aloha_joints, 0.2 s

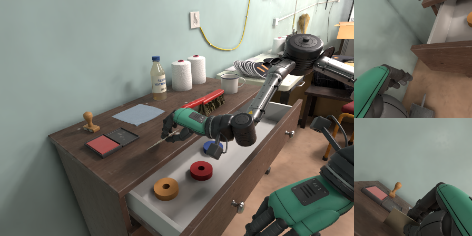R joints -30 122 41 115 16 -79 111, 686 -363 205, 58 -40 -71, 58 -40 71, 0, tips 15 38 125, 21 52 126, 4 51 126, -12 51 122, -28 53 109. L joints 94 10 -66 114 39 -115 80, 491 -70 160, 0 0 -100, -100 0 0, 96, tips 15 12 123, 21 -106 124, 4 -106 125, -13 -107 122, -28 -104 102. Torso joints 67. Camera 670 156 525, -3 -89 -46, -100 6 -6
[1.648, 0.169, -1.152, 1.995, 0.687, -2.014, 1.400, 1.00, 0.015, 0.012, 0.123, 0.021, -0.106, 0.124, 0.004, -0.106, 0.125, -0.013, -0.107, 0.122, -0.028, -0.104, 0.102, -0.518, 2.130, 0.723, 2.005, 0.271, -1.375, 1.935, 0.00, 0.015, 0.038, 0.125, 0.021, 0.052, 0.126, 0.004, 0.051, 0.126, -0.012, 0.051, 0.122, -0.028, 0.053, 0.109, 0.067]

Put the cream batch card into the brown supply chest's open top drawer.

[1.648, 0.169, -1.152, 1.995, 0.687, -2.015, 1.400, 1.00, 0.015, 0.012, 0.123, 0.021, -0.106, 0.124, 0.004, -0.106, 0.125, -0.013, -0.107, 0.122, -0.028, -0.104, 0.102, -0.495, 2.125, 0.730, 2.013, 0.289, -1.378, 1.912, 0.00, 0.016, 0.043, 0.123, 0.021, 0.049, 0.124, 0.004, 0.049, 0.124, -0.012, 0.046, 0.122, -0.028, 0.049, 0.109, 0.067]
